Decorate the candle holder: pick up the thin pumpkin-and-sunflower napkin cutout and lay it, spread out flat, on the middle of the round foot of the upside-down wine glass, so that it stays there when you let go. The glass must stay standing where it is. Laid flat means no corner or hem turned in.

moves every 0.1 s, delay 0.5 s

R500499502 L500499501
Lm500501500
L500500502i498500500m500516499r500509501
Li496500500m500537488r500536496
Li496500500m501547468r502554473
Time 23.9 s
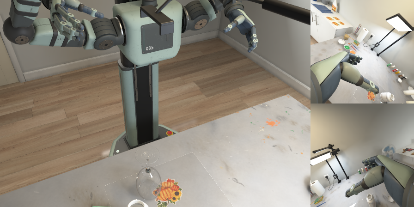C540 R463562393590535473474492404081t513490603i518589604m503590605r489590602e388593452 L564597446458527413413461530081t513510603i518411604m503411605r489410602e601573545

Li497500500m502535463r502544457
Lr502520462
hold
Lm500501494r500501494
Lm500500496r500499496
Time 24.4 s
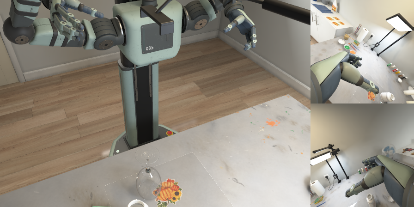C540 R463562393590535473474492404081t513490603i518589604m503590605r489590602e388593452 L564597446458527413413461530073t513510603i515411604m503438599r489434602e601573545

L498503498500502498500t500497501i500502501m500500497
L494510494501505494500t500493502i500507502m500500497r500500497
L490516490502508491500t500498501i500502501m500500499r500500499
L486520487503511489500t500495501i500504501
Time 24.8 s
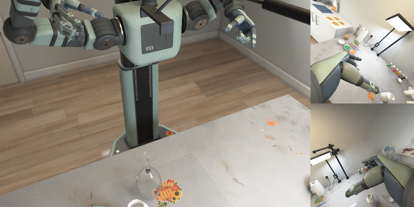C540 R463562393590535473474492404081t513490603i518589604m503590605r489590602e388593452 L564597446458527413413461530060t513511603i513411604m505464566r491467559e601573545

L485522486503512487500t499500500i500498499
L485523486503513487500t500495501i500502500
L485523486503513487500t500501500i500497499
L485523486502513487500t500500499i499497499
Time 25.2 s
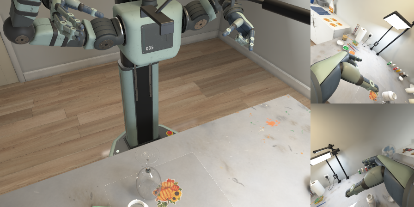C540 R463562394590535473474492404081t513490603i518589604m503590605r489590602e388593452 L562601444455532417412467535053t513506605i513417606m505464562r491467555e601573541

L484523485502512486500t500498501i500499500
L484523485503512486500t500500499i500496499
L484523485503513487500t500497500i500499499
L484524485503513487500t500498499i500500499
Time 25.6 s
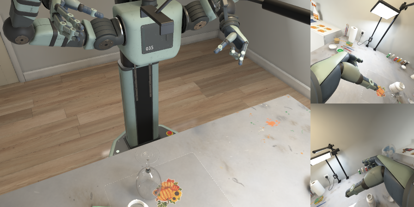C540 R463562393590535473474492404081t513490603i518589604m503590605r489590602e388593452 L556611438448544427415479548049t513503605i513421607m505464562r491466555e601573534

L485523485503512487500t500497500i500500499
L484523485503512487500t500497500i500499499e492508472
L484524485503513487500t500496500i500501498
L484525485503513487500i500496499
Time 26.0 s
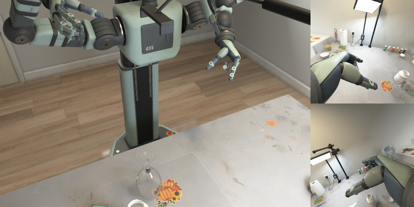C540 R463562393590535473474492404081t513490603i518589604m503590605r489590602e388593452 L549622431446559440423494563049t513503605i513419606m505464562r491466555e599574523

L483526485503512487500t500497500i500492498
L483527485503512486500t500497500
L483527484503513486500t500497500
L482529484503513487500t500497500
